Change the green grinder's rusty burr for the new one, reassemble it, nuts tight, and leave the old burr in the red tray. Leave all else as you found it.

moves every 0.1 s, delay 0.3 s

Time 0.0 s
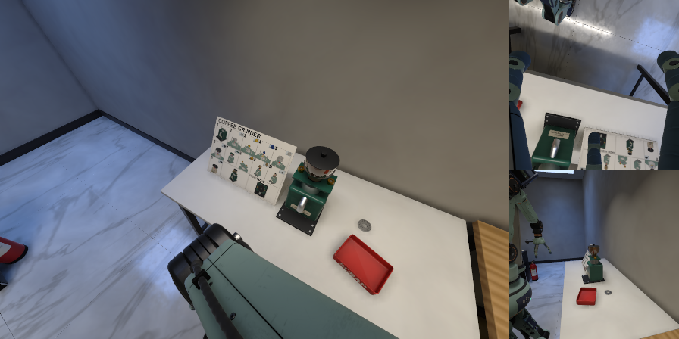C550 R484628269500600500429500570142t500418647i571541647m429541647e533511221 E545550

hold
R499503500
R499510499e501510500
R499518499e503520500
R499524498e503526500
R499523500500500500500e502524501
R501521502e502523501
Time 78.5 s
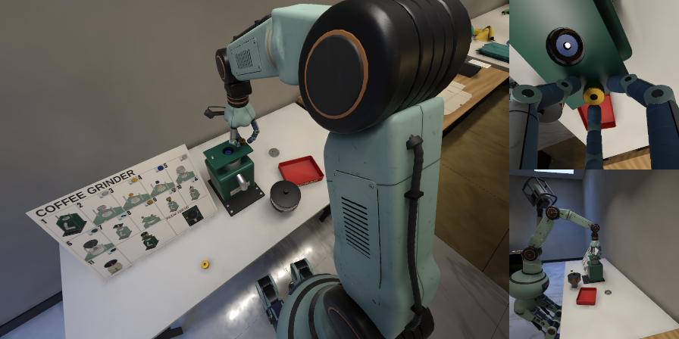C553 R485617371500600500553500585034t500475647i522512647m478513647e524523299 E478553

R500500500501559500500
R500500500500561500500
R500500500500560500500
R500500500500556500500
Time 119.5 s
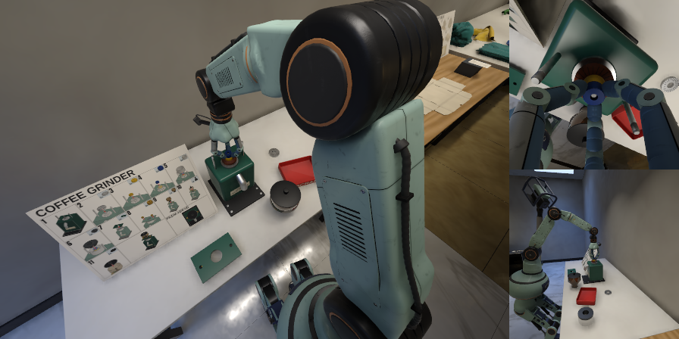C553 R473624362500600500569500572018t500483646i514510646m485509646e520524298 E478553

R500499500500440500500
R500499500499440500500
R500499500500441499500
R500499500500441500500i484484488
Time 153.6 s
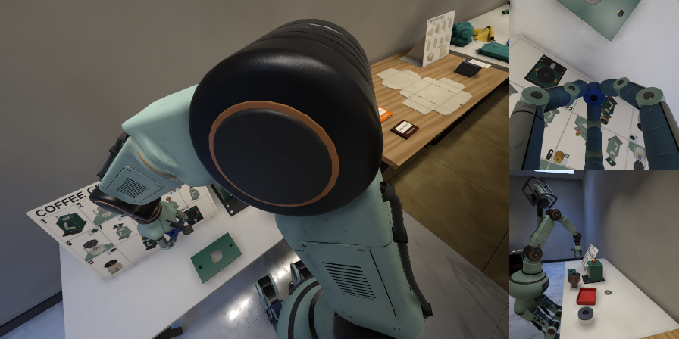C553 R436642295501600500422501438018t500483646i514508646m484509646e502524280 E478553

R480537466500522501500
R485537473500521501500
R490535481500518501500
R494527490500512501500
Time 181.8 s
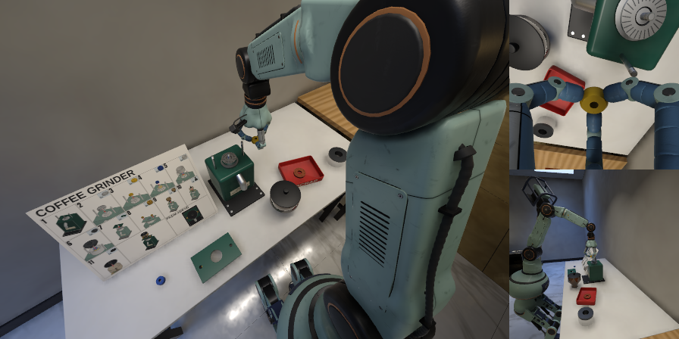C553 R494614367501600501463500593024t500479632i517510632m483510632e529519294 E478553

R481527496500491501500
R494525499500494501500
R500516500500497500500
hold
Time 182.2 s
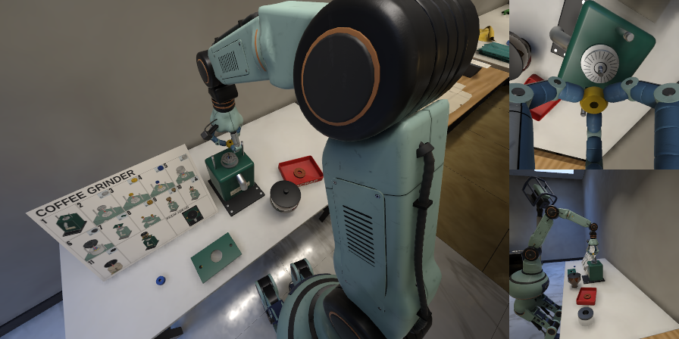C553 R475617362500600500447500585024t500479632i517510632m483510632e522522296 E478553

hold
hold
hold
hold
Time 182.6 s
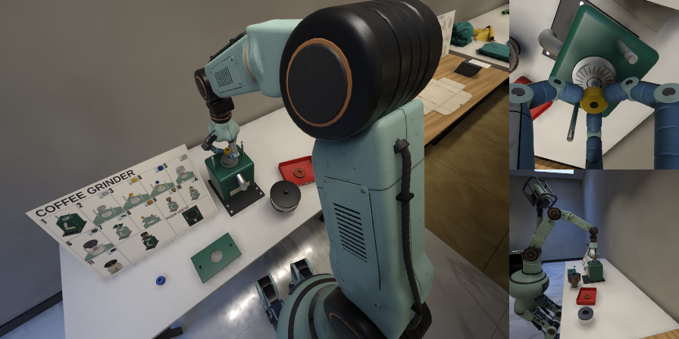C553 R473624362500600500442500582024t500479632i517510632m483510632e520524298 E478553

R500502500
R500504500
R500505500
R500505500
R500506500
R500506500
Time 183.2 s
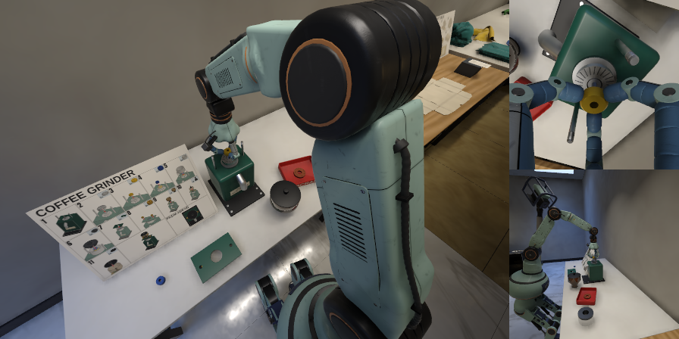C553 R473624362500600500442500582024t500479632i517510632m483510632e520524298 E478553

R500505500
R500505500
R500506500
R500506500
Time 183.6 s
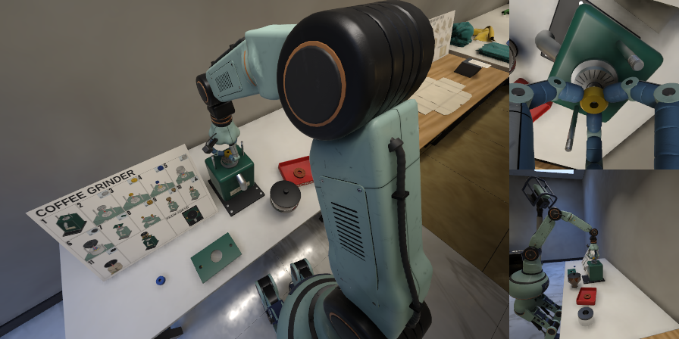C553 R473627362500600500442500582024t500479632i517510632m483510632e519525299 E478553

R500505500
R500505500
R500506500
R500506500
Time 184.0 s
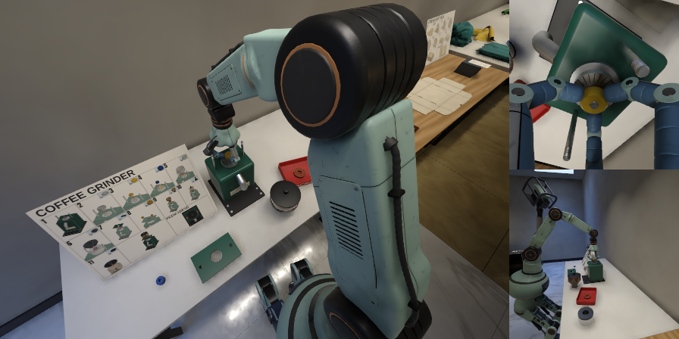C553 R473629362500600500442500582024t500479632i517510632m483510632e519525300 E478553

R500504500
R500500500
hold
hold
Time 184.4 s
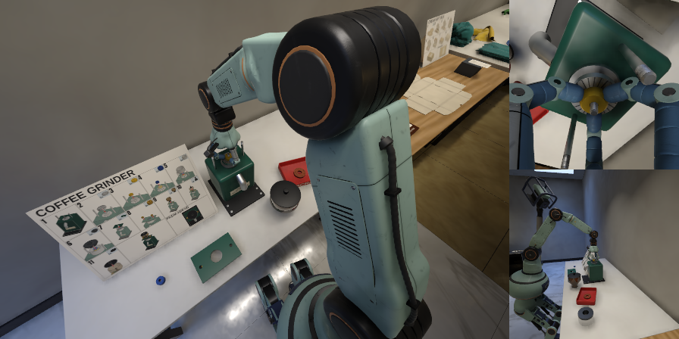C553 R473631362500600500442500582024t500479632i517509632m483510632e518526301 E478553

hold
hold
hold
R500500500500498500500t500501500i497498499m503498499
Rt500501500i499500500m501500500
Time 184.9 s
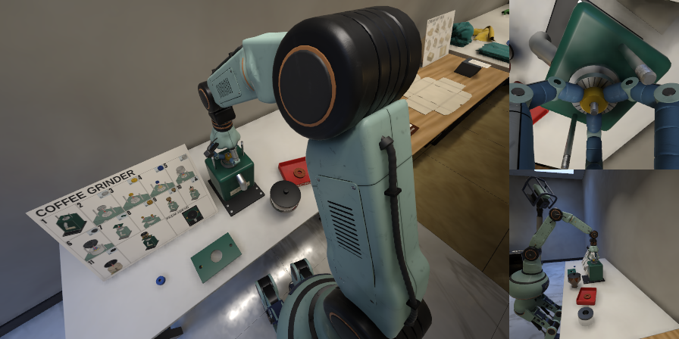C553 R473631362500600500442500582024t500479632i517510632m483510632e518526301 E478553

R500500500500499500500t500498500i502501500m498501500
R500499500t500496500i504502500m497502500
R500490500t500493500i507504500m494504500
R500480500m494503500
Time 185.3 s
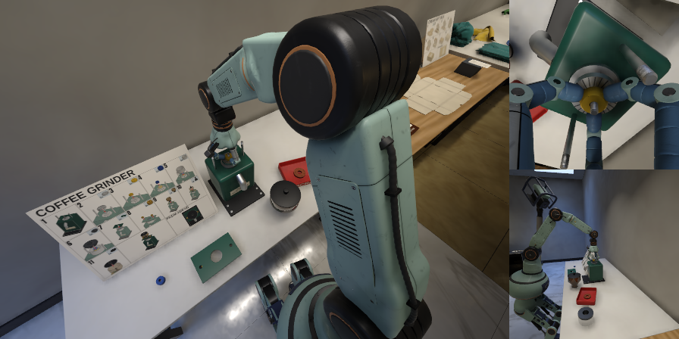C553 R473631362500600500441500581025t500479632i517510632m482510632e518526301 E478553

R500475500
R500477500m498501500
R500487500
hold
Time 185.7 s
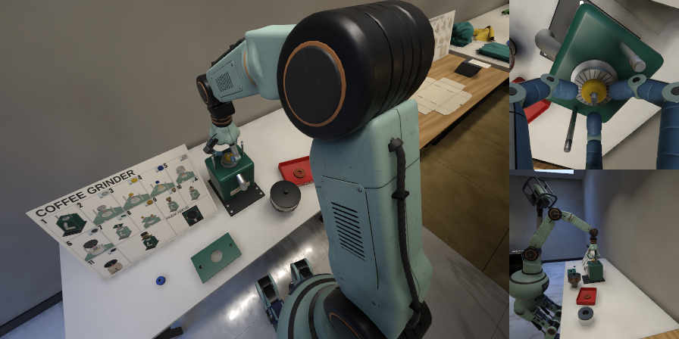C553 R473625362500600500441500581039t500472632i524513632m476514632e519525299 E478553

hold
hold
hold
hold
R500501500
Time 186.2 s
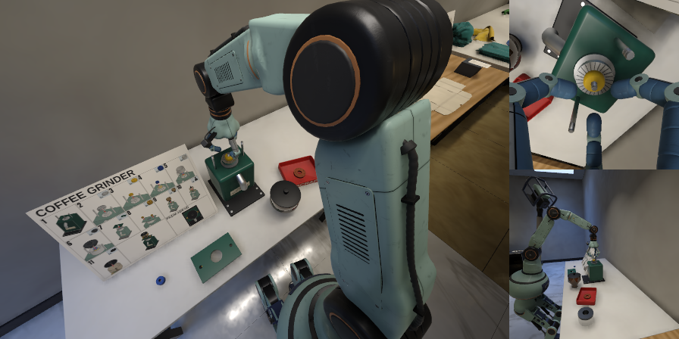C553 R473621362500600500441500581041t500471632i525514632m475514632e521523297 E478553

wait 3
Rt500498502i502502502m498501502
Rt500487510i512507510m488507510
Rt500473515i528517516m472517516
Rt500454513i538522513m462522513
Rt500462506i534520505m466520505
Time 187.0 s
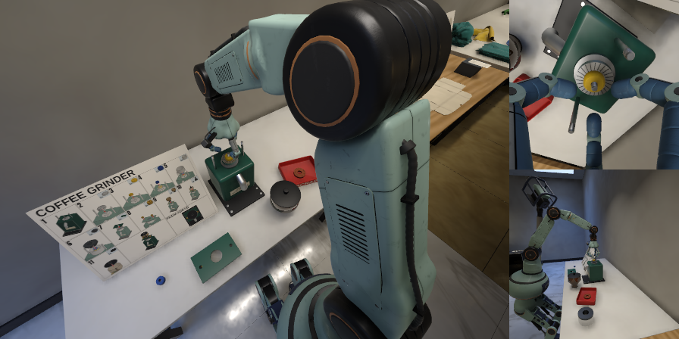C553 R473621362500600500441500581043t500470633i526515633m475515633e520523297 E478553

Rt500474499i522513499m478513499
Rt500489498
hold
Rt500498499
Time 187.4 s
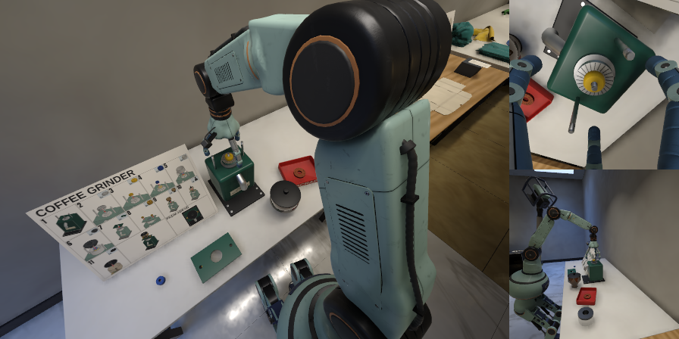C553 R473621362500600500441500581133t500425649i565537648m436537648e521523297 E478553

R499494499t500512500i490494500m510494500
R498484498500499500500
R494476489t500511499i491495499
R486474475500499500500t500507499i492495499m508495499
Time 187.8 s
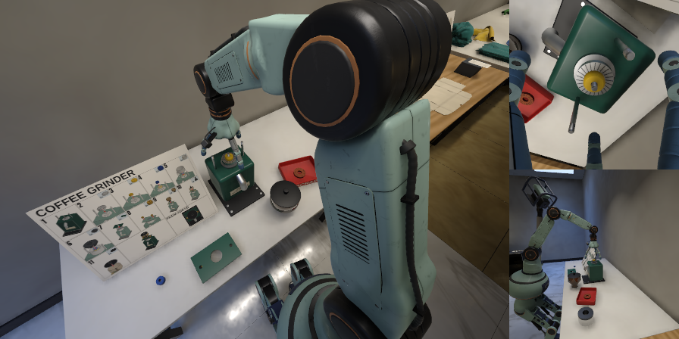C553 R473621362500600500441500581142t500418647i571541647m429541647e521523297 E478553

R479481463500499500500t500506499i491495499m509495499
R474493456500499500500t500505500i490494500m509495500
R473503453t500505500i490494500m510494500
R473508453499498500500t500507500i489494500m510494500
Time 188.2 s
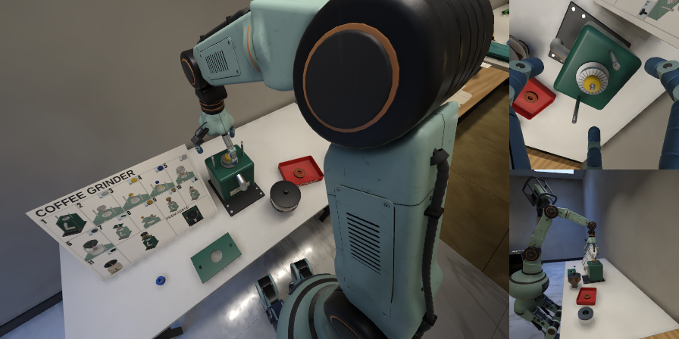C553 R469611355500600500440500580118t500433647i558533647m442534647e522520292 E478553

R473513453t500508500i490494500m510494500
R474516455499499501500t500508500i490494500m510494500
R474520457500499501500t500508500i490494500m510494500
R475524458t500508500i490494500m510494500
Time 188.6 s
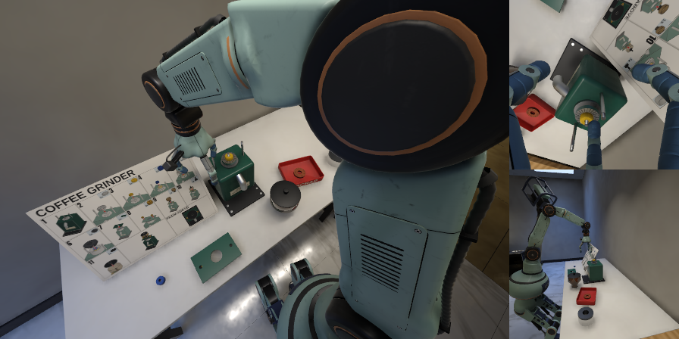C553 R458612334501600500438500578095t500440646i546526647m454527647e522517285 E478553

R476528459499498500500t500508500i490494500m510494500
R477532460t500511500i490494500m511494500
R478534462499499501500t500512500i490494500m511494500
R479535464499499501500t500512500i496497500m505497500
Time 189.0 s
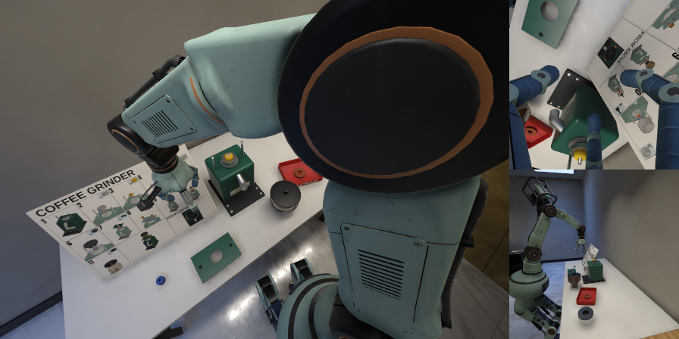C553 R447622315501600501437500578071t500450647i534520647m465520647e517517282 E478553

R479536465500498501500t500512500i495497500m505497500
R480536465t500512500
R480536464499499501500t500501500i496498499m505497499
R479536464499499501500t500504498i491495497m509495497
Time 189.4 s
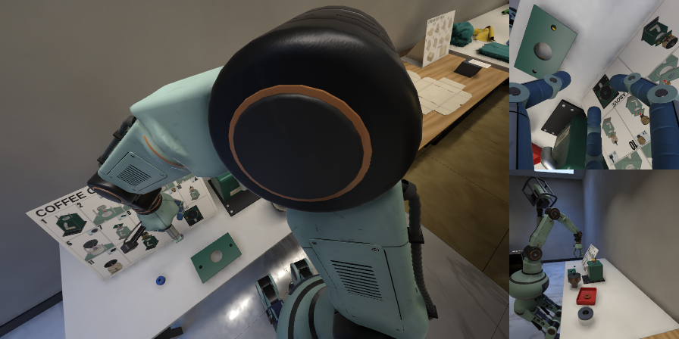C553 R438637299501600500435500576047t500464647i525514647m475515647e507522281 E478553

R479535465500498501500t500502499i498499499m502499499
R480535465t500507499i496498499m504498499
R483530470t500507499i496498498m504497498
R487523478499499500500t500498501i502501501m498501501
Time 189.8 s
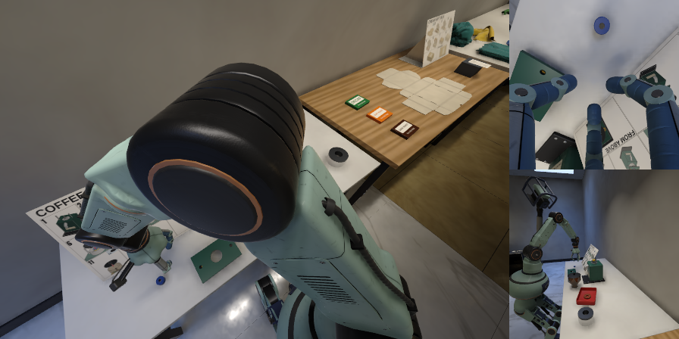C553 R429653283500600500434500575033t500471646i519511645m481511645e494529278 E478553

R492513487t500499502i504503502m495503502
R497505494
R500501499t500501500
hold
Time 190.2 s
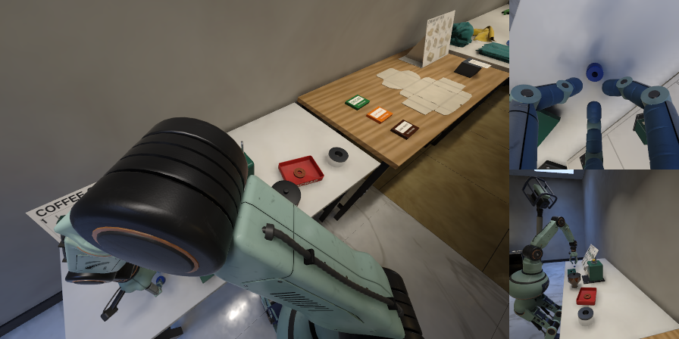C553 R422664271501600500433500574027t500475646i518510645m483510645e482537273 E478553

Ri501500500
hold
R500501500
R500510501
R501519501
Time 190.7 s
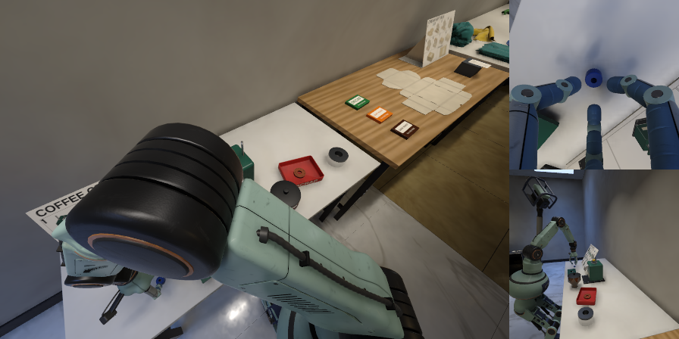C553 R422665270500600500432500574034t500475646i522513647m478513647e481538272 E478553

R501523501
R500521500
R500512500
hold
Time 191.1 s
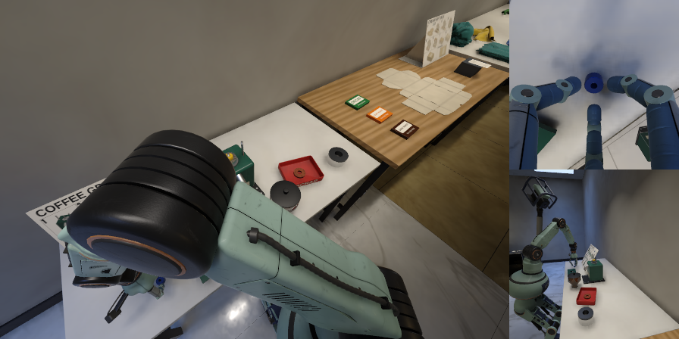C553 R422670271500600500432501574035t500475646i522513647m478513647e479541273 E478553

hold
hold
Rt500504501i496498500m505497500
hold
R501500500t500504500i496498500
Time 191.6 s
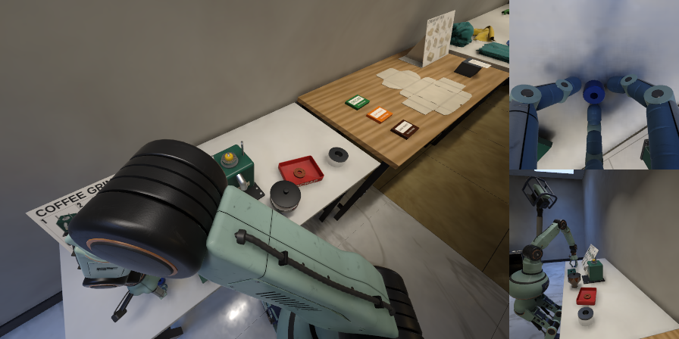C553 R422675271500600500433500574035t500475646i522513647m478513647e476544273 E478553

Rt500506500i496497500m505497500
Rt500506500i496497500m505497500
Ri496497500m505497500
Rt500503498i496498498m505497497
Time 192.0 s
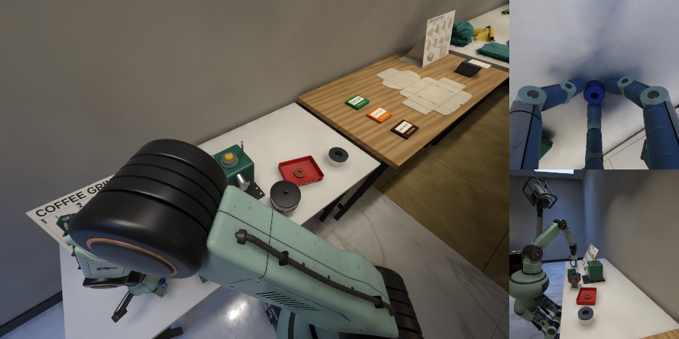C553 R422675271500600500432500574026t500479647i518511647m482510647e476544273 E478553

Rt500509495i488493493m512493493
Rt500515492i481489489m519489488
Rt500517491i480489487m520488487
R500495500500499500500t500516492
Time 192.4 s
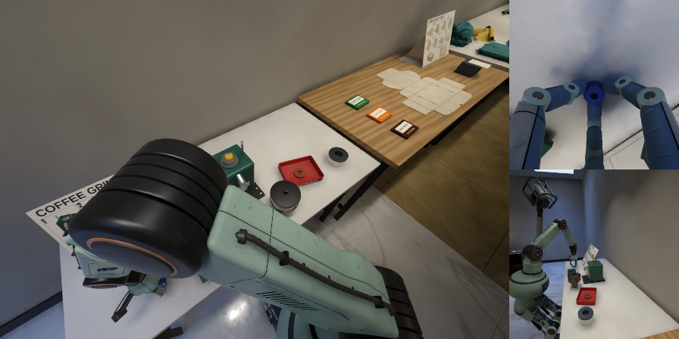C553 R422675271500600500432500574021t500482647i517510647m485509647e477544273 E478553

R500487500500496500500i481489489
R504476506500489500500
R509466516500478500500
R514462526500471500500
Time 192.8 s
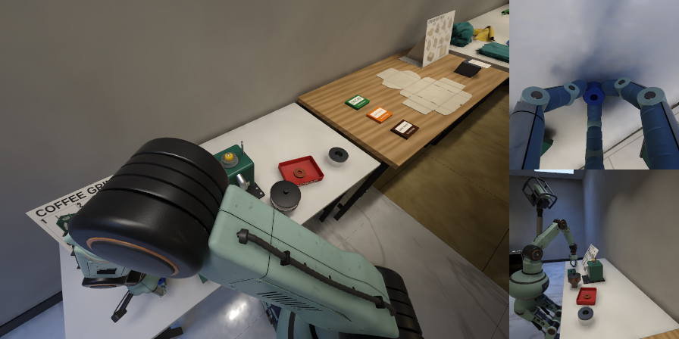C553 R423673271500600500431500573018t500483646i515509646m486509646e477543273 E478553

R518463532500469500500
R520462535500467500500
R521464534500467499500
R520464534501467499500
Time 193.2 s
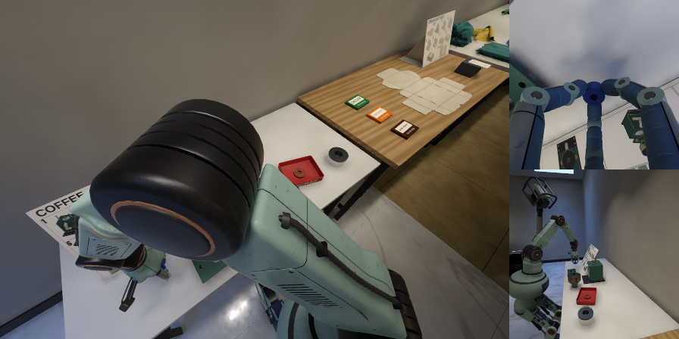C553 R427659279500600500411500546018t500483646i516509646m486509646e486535276 E478553

R520464535501466499500
R520465534500467499500
R520464535500467499500
R521465537501466499500
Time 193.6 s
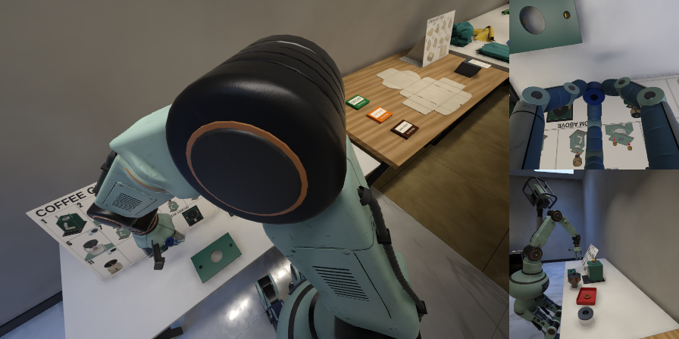C553 R436643294499600500400499498018t500483646i516509646m486509646e500525280 E478553

R521468538501466499500
R522471539500466499500
R523473541500466499500
R525477542501467499500
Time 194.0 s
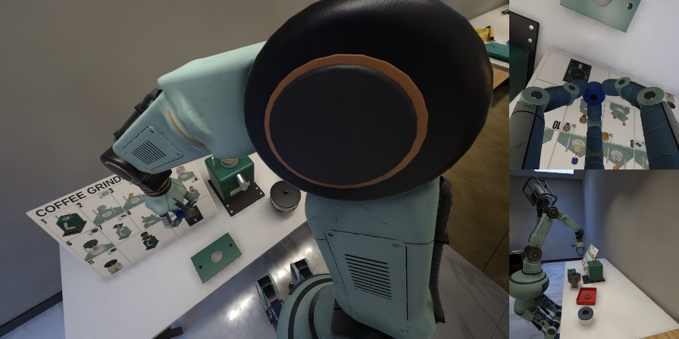C553 R444627310499600500414499450018t500483646i516509646m486509646e512519281 E478553

R525480543501467500500
R525483544500467500500
R526486545500466499500
R526490545501466499500
